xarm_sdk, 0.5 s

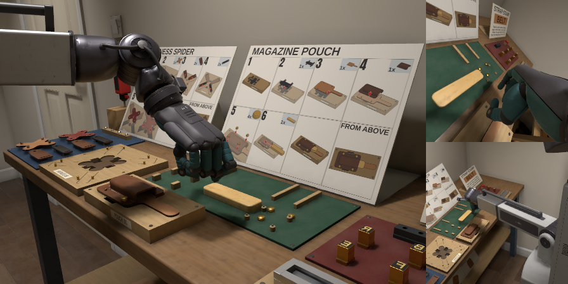R 712 -227 63, 0 1 -100, 37 -93 -1, 9, tips 17 28 104, 18 68 105, 7 36 86, -9 31 78, -18 32 70. Base. Camera 385 -740 306, 54 80 -28, 82 -57 -6
arm.set_servo_cartesian([711.5, -226.5, 62.7, -179.3, -0.1, 21.6])
arm.set_gripper_position(83)
arm.move_thumb(17.2, 27.7, 104.0)
arm.move_index(17.5, 67.5, 105.0)
arm.move_middle(6.7, 36.1, 86.5)
arm.move_ring(-8.8, 31.4, 78.5)
arm.move_little(-18.5, 32.1, 70.4)
base.move(0.0, 0.0, 0.0)

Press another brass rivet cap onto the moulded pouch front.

arm.set_servo_cartesian([795.8, -311.0, 52.7, -179.7, -0.4, 30.4])
arm.move_thumb(17.1, 27.7, 104.0)
arm.move_index(17.3, 67.4, 104.9)
arm.move_middle(6.6, 36.1, 86.2)
arm.move_ring(-8.8, 31.4, 77.1)
arm.move_little(-18.2, 32.2, 70.9)
